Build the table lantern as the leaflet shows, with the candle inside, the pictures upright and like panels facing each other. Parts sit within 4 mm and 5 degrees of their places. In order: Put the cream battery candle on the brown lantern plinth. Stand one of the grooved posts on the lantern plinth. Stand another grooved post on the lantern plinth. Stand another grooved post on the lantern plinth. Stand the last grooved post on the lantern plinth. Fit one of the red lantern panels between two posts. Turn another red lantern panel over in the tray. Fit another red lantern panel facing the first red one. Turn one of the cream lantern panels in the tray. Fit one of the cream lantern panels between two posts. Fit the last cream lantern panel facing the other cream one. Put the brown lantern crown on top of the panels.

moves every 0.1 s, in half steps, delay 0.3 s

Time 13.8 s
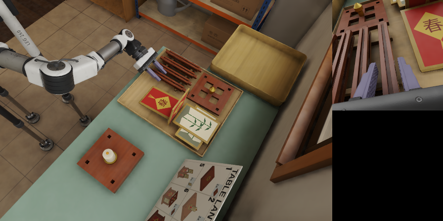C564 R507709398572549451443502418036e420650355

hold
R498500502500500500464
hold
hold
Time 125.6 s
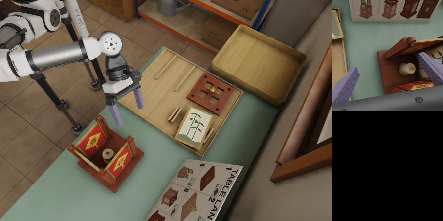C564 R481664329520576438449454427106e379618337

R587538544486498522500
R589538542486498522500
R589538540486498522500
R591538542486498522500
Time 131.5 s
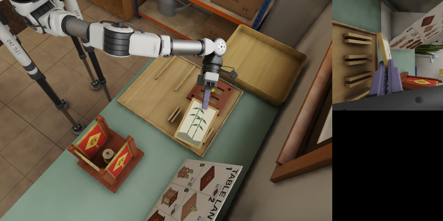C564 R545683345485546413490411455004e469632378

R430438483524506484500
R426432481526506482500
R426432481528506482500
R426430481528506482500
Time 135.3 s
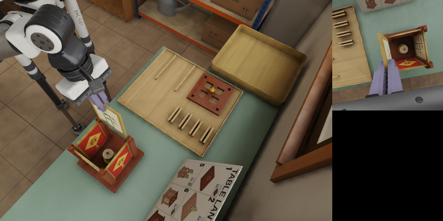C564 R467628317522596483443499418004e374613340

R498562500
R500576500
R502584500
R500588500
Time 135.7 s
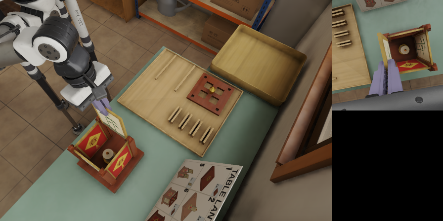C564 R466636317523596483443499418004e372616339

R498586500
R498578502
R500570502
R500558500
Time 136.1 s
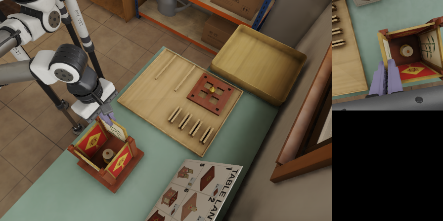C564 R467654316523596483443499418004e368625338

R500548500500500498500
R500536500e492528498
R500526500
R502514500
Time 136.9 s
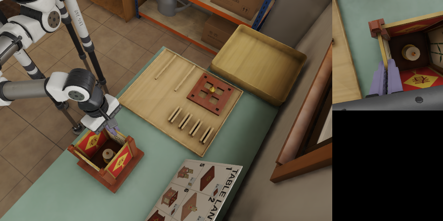C564 R466672316523596483443499418004e365636336

hold
hold
hold
hold
hold
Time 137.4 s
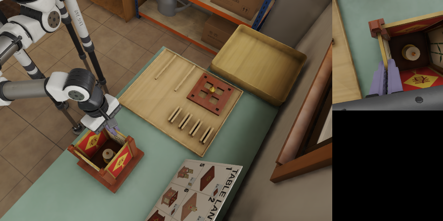C564 R466672316523596483443499418004e365636336

hold
hold
R494476504
R490452508
R490446512
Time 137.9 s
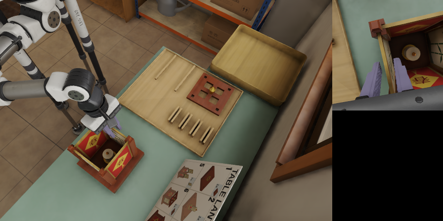C564 R466672316523596483443500418023e364636336

R500460514500500500504
R518480522498500500500
R537496533498500498509
R561514547498500496500
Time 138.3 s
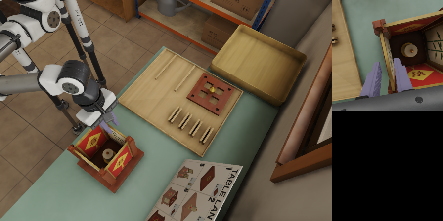C564 R465665318524596483443500418023e364633337

R577530553498500496505
R585540559496500496500
R585540559496500496505e576512485
R585538561496500494500e580510489
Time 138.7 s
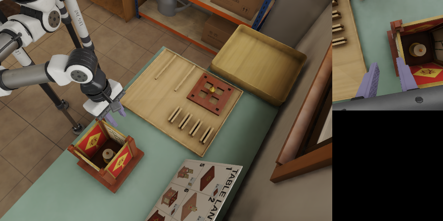C564 R472663324525595482443499418032e369630336

R587536562496500494506e582508493
R587534562496500494500
R587532564498500494504
R587530564496500494500
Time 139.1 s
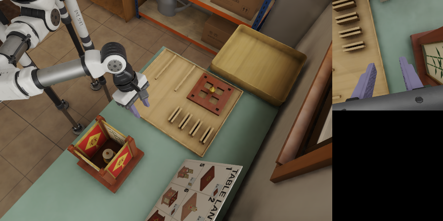C564 R490671337528594479443499418042e385631333

R587530564496498494500
R587530564496498494500
R587530564496500494500
R587528564496500494500
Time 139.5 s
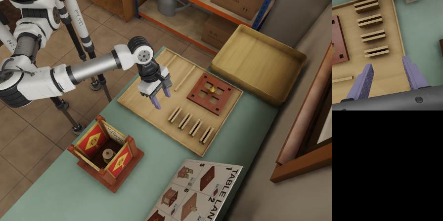C564 R508678350531592477443499418052e404632334

R587526566496500494500
R585524567496500492500
R585522567496500492500
R585522565496500494500
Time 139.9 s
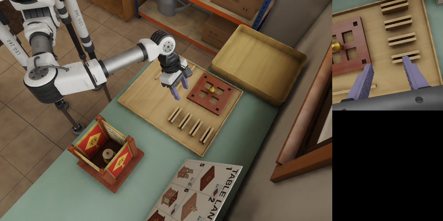C564 R527684363535590475443499418052e424634339

R583524561496500494500
R571530547
R556534529498500496500
R536532511
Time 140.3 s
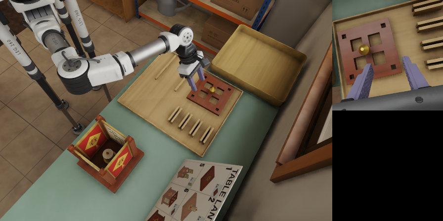C564 R545689377539588472443499418052e443637348

R522526498
R510514494
hold
hold
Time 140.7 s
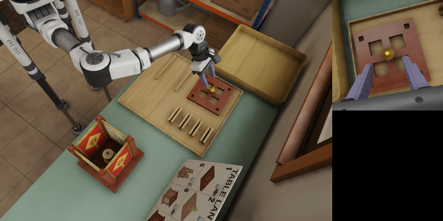C564 R557696384541586471443500418052e454641357

hold
hold
R504518494498500500500
R510538486
R516548484
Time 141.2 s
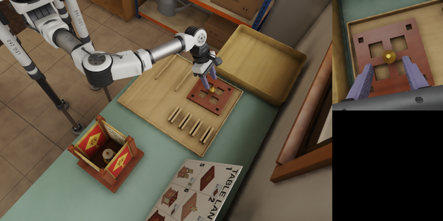C564 R558697384542586471443500418052e454642357

R518544484
R516532490
R510522494
R506512496
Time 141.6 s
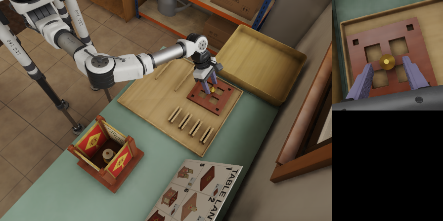C564 R561705381541586470443499418052e455645358

hold
R500500500
R498498500500500500460
R500500500500500500460
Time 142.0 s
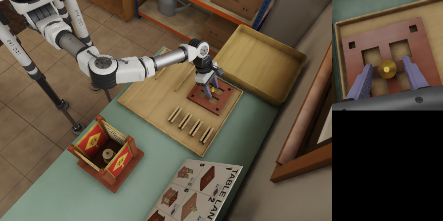C564 R563709380542586470443499418052e457648359

R500500500500500500460
R500500500500500500460
R500500500500500500470
hold
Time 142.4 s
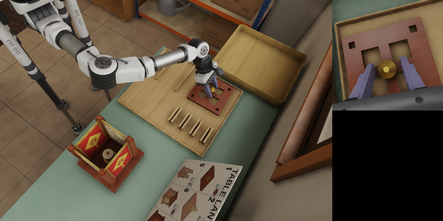C564 R563709380542586470443499418037e457648359

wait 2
R500476500
R498452498
R490436492
R476434484
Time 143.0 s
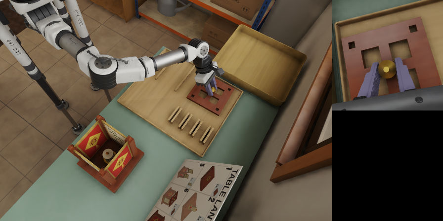C564 R563709380541586470443499418027e457648359

R455434469
R437432455
R425434445
R421438443
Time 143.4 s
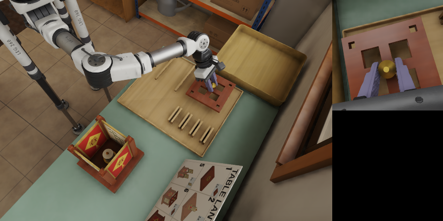C564 R559696377542586470443499418027e454642357

R419440443
R419440443498502500500
R419438443
R421438443
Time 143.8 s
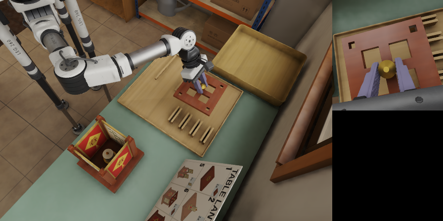C564 R544683366542586470443499418027e439635346

R421438443
R421436445
R421436445
R421438443
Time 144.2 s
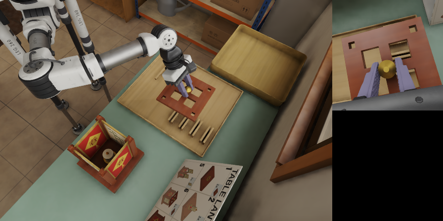C564 R527671355541586469442499418027e421628339

R419442441e414490492
R417446439e414498494
R417450439498502500500
R415454437
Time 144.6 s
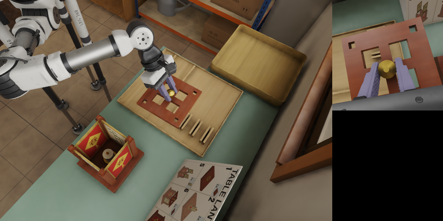C564 R510658343541586469442498418027e402624335

R413462436
R413470432
R411482430
R411490428502502500500
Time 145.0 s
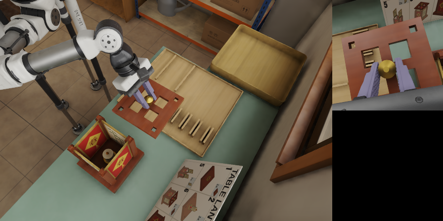C564 R493648330541586468442498419027e384623335

R411500430
R415506433
R425514441500502500500
R441518451
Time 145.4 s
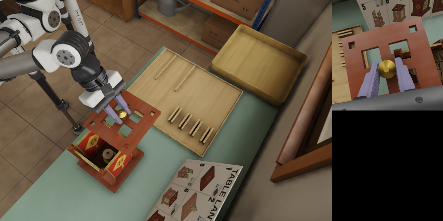C564 R474645316541586469441498419027e367626337

R463522469
R482520486500502500500
R496512498
hold
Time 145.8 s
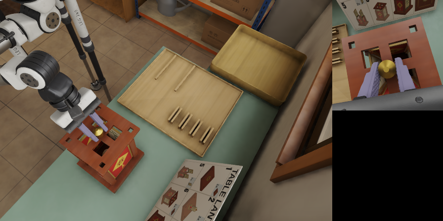C564 R460649304540586469441499419027e354632341

hold
R498498500
R498500500
R498512500
R498524500502500502500e498518498
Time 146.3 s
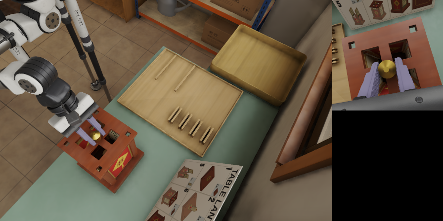C564 R458651303540586469440499420027e353634341

R498528500
R500524500
R500520502
R498520502
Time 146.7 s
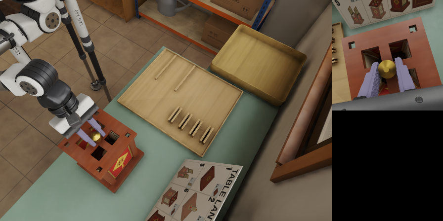C564 R458654303540586469440499420027e352636341

R498518500
R500516500
R500508500
hold
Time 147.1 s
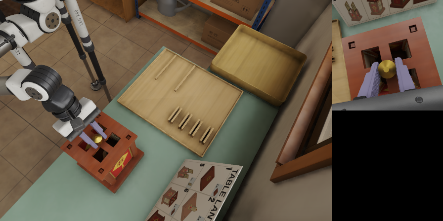C564 R458659303539587469440499420027e352639341

R500504500500500500500
hold
R500504500500500500522
hold
hold
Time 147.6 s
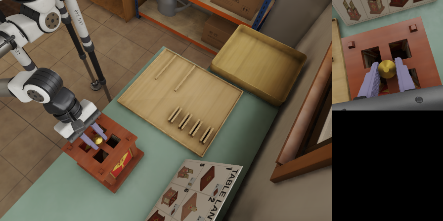C564 R458661303539587469440499420027e351640341

hold
hold
hold
hold
hold
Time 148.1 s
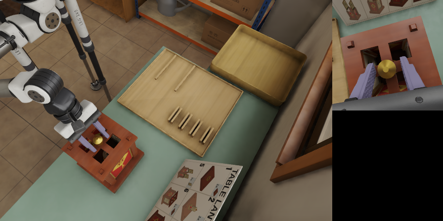C564 R458661303539587469440499420049e351640341

R492480508
R480458516
R470434523
R464422525
R462418527
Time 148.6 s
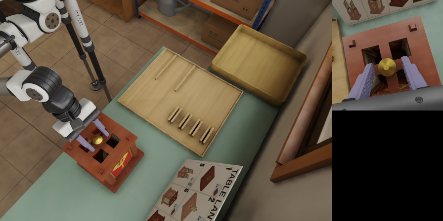C564 R457659304539587469440499420049e351639342

R464422527
R470434521
R478450516
R488470510
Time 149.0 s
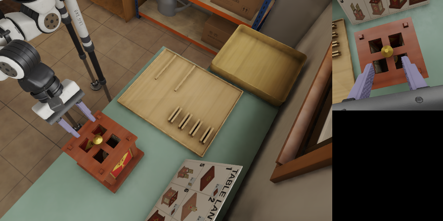C564 R449643310539586469440499420049e346632345

R494484506
hold
hold
R500500500
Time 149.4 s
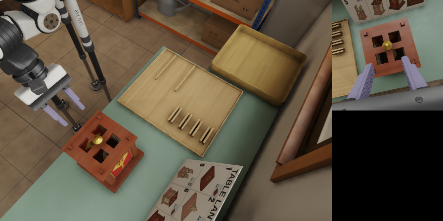C564 R445633313540587469440499420049e344627348

hold
hold
hold
hold
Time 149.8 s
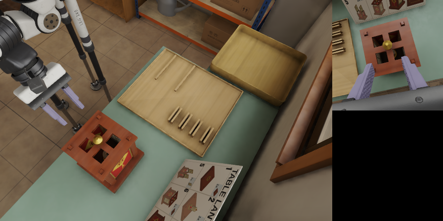C564 R445633313539587469440499420049e344626348

hold
hold
hold
hold
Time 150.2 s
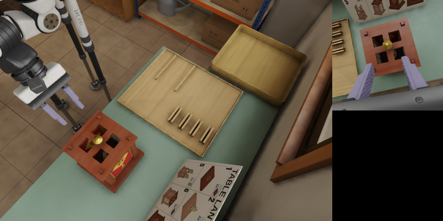C564 R445633313539587469440499420049e344626348

done
